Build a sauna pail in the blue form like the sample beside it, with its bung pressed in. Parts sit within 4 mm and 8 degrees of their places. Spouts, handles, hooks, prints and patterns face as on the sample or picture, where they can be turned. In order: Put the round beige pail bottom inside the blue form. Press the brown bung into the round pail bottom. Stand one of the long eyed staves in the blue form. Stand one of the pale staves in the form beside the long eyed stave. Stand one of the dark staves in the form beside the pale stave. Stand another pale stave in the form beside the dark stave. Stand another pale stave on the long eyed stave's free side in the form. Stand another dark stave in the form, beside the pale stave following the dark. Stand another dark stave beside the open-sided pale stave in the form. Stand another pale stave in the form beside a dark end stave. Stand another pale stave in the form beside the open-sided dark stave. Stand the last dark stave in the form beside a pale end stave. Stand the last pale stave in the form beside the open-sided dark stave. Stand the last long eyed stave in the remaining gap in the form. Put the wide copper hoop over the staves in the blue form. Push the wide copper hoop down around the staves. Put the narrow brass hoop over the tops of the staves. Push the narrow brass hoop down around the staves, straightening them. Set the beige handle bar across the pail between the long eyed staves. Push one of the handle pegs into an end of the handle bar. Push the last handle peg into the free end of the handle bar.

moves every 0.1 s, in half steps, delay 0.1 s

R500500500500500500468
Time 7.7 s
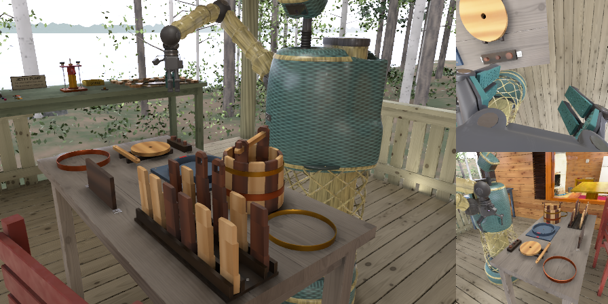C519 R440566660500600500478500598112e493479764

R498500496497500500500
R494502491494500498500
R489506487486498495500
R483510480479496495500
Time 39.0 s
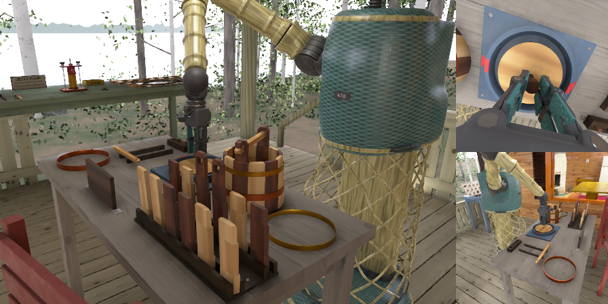C519 R474602549500600500439500579022e476459634

R500518500
R501504498
hold
hold
R503506500
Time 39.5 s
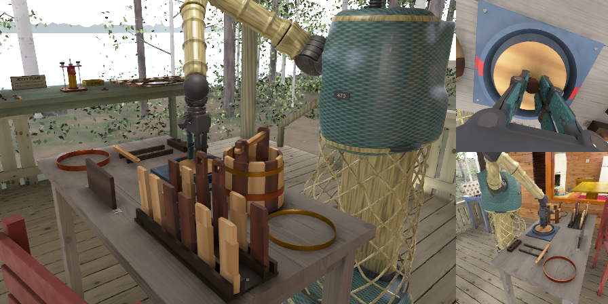C519 R474605549500600500439500579022e476460632

R506514499
R506516499
R503514500
R500514500
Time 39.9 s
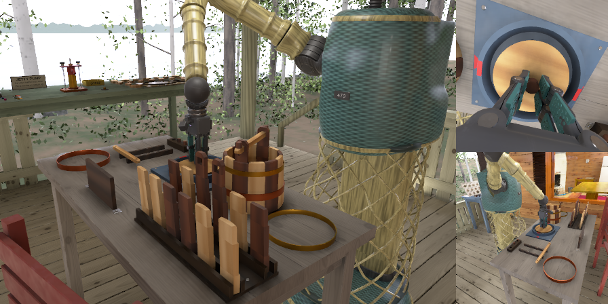C519 R475607549500600500439500579022e475461630

R500518500
R500522500
R499528502e490518490
R499534502
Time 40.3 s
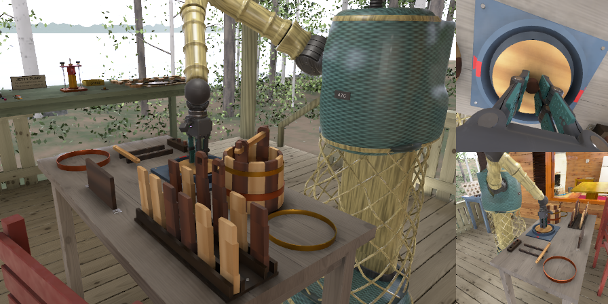C519 R475608549499600500439500579022e475461629

R499538502
R499538502
hold
hold
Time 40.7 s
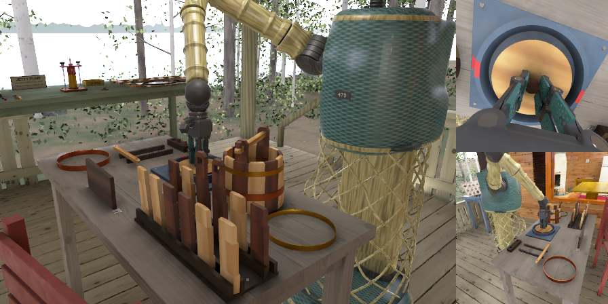C519 R475609549499600500439499579022e474462629

R499532502
hold
hold
R499520502
R499510502
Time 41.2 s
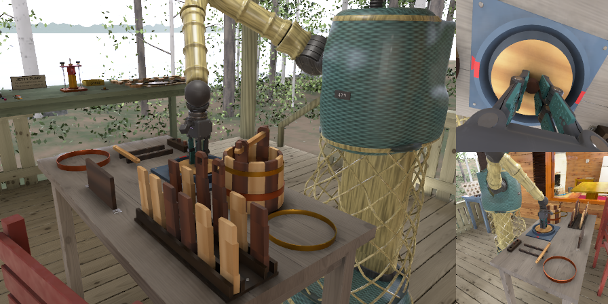C519 R475609549499600500439500579022e474462629

R499502502
R499498502
R499496502
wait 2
R500500500
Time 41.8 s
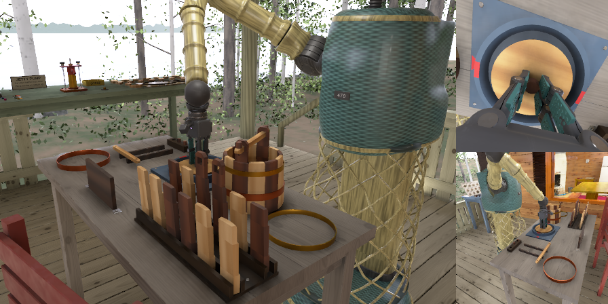C519 R475609549500600500439500579022e475462629

hold
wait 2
R502500501500500500514
hold
hold
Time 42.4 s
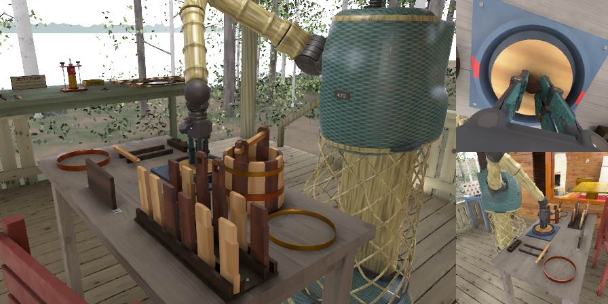C519 R475609549500600500439500579028e475462629

R500498500
R500492500
R500478500
R500458500
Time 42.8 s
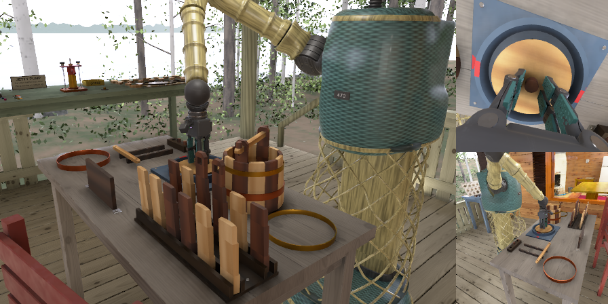C519 R475607549500600500439500579036e475461630

R500436497e519476536
R503430490500504500500e520474530
R504440471500512500500e517474500
R505454452500522500500e514474468
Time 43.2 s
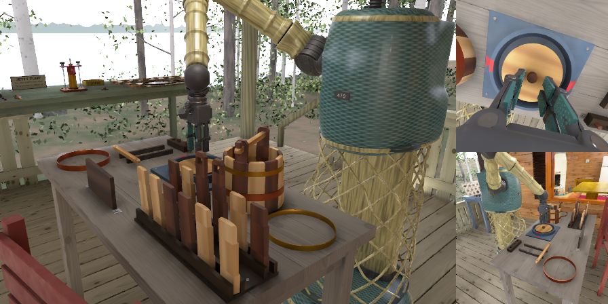C519 R475593546499600499442500582036e479455635

R507462433503530500500e513476445
R508464421501536498500e515478432
R508466417500540500500e517478426
R508466417500540500500e519476427
